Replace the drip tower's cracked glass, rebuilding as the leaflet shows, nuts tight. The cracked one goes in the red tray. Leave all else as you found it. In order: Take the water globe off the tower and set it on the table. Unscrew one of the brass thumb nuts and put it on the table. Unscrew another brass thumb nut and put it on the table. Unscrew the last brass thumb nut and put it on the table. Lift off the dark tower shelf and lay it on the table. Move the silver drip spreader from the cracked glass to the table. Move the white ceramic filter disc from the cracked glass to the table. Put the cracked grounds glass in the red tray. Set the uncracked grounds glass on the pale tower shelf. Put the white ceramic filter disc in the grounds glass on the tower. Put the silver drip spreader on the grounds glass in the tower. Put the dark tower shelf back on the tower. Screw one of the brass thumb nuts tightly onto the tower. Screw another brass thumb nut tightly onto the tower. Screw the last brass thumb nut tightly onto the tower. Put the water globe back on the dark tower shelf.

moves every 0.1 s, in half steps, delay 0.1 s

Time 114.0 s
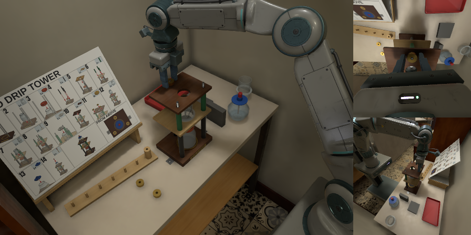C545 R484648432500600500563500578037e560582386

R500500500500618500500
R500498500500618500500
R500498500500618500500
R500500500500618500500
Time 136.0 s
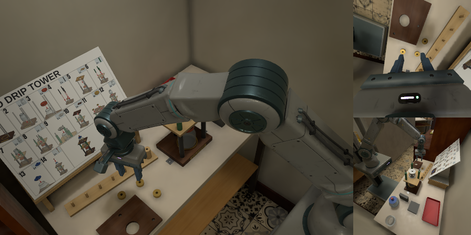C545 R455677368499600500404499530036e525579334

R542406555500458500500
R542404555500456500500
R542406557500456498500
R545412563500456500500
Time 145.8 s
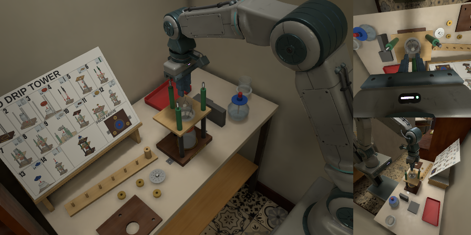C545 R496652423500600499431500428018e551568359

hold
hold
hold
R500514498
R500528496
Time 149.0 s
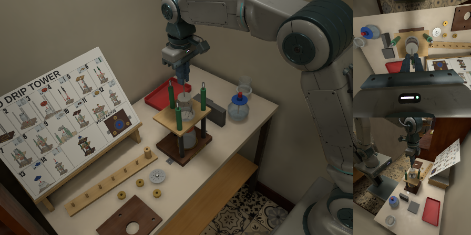C545 R495636422500600501431500428011e553566355

R512432427
R515462401
R514490393
R503530402498498498500
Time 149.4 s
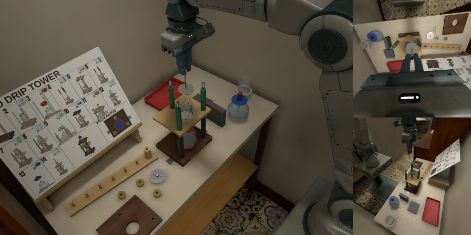C545 R497622412500600501431500428011e561561347

R491564418
R481590439
R477602455
R476606467
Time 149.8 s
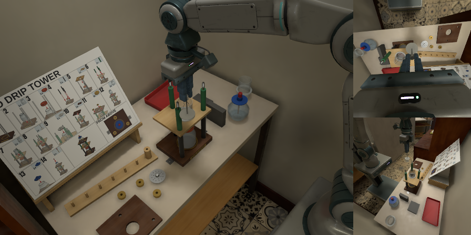C545 R496632392501600500432501427011e566558340

R473610471
R473608473
R475608473
R473608475
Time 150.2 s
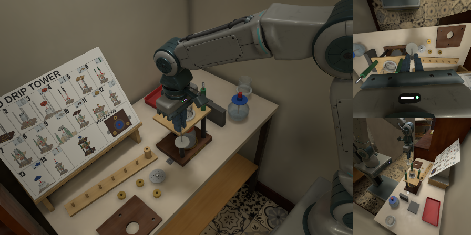C545 R491654385501600500432500427011e559560341

R473608473
R475608475
R478606477
R484600484
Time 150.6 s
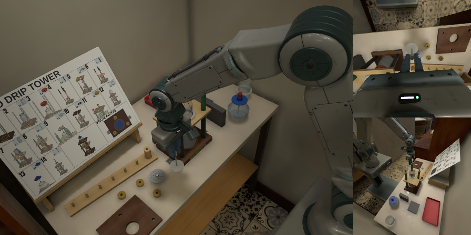C545 R486677380501600500432501427011e548566344

R491588491
R496568496
R500548500
R500530500
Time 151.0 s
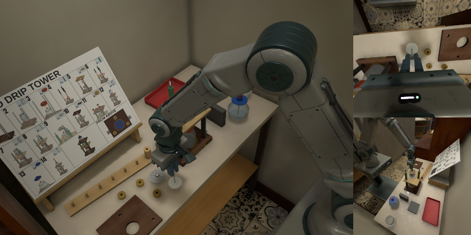C545 R484695378501600500432501427011e537573348

R502520500
R500510500
hold
hold
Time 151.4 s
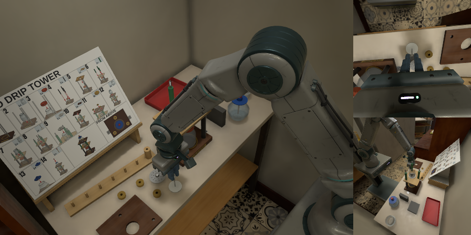C545 R484700378500600500432500427011e535575349

R500502500500500500517
hold
hold
hold
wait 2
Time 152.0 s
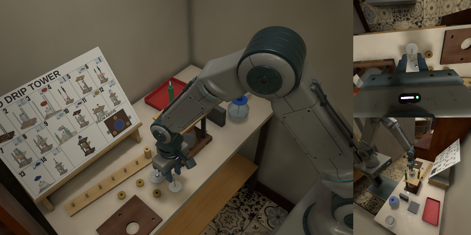C545 R484700378500600500432500427028e535575349

R500486500
R502470502
R507442509504500502500
R514422520506500505500
R522410535509500511500
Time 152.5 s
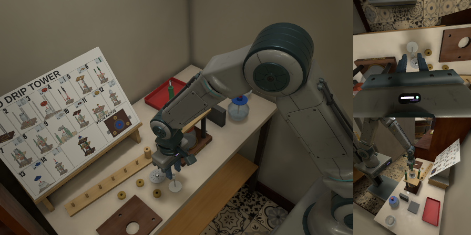C545 R484694378500600501432500427028e539572348

R531408548513500513500
R534406554516500516500
R536406554516500516536
R534408554516500516500
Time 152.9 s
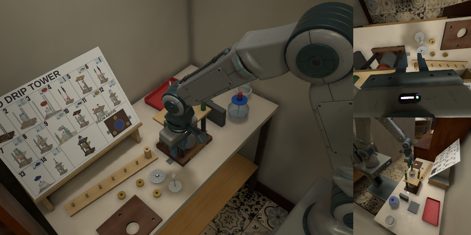C545 R490675387491599509432500427028e554563344

R536408556516502516500
R532406556516502516500
R530408558516500516500
R525410565518500518500
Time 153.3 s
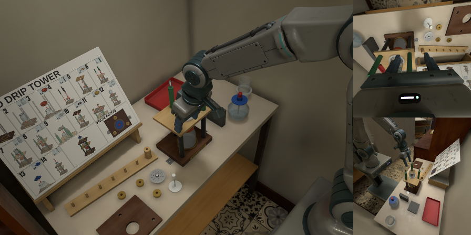C545 R497656398479596520431500427064e570557338

R516418572518500518500
R495440580516500518500
R475470582514500516500
R470510567513502511500
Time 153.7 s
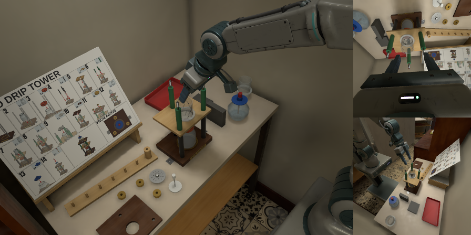C545 R499640413467589531431500427064e577555336

R477538546509502509500
R488546521
R495538508
R500522500
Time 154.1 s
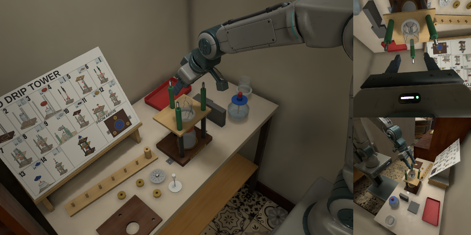C545 R495645423462585537431500428064e571557342

hold
hold
hold
hold
R500510500
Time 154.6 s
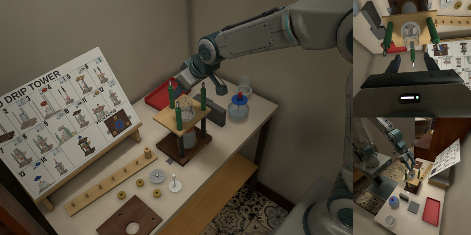C545 R495647423462585537431500428064e570557343

R500522500
R500538500
R500548500500498500500
R500550500
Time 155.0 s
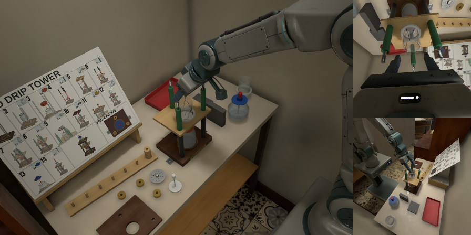C545 R495653423462585537431500428064e568558344

R500544500
R500534500
R500526500
R500514500
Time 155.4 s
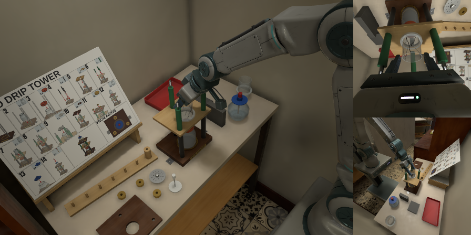C545 R495661423462585537431500427064e565560347

hold
hold
R500500500500500500496
hold
R500500500500500500496
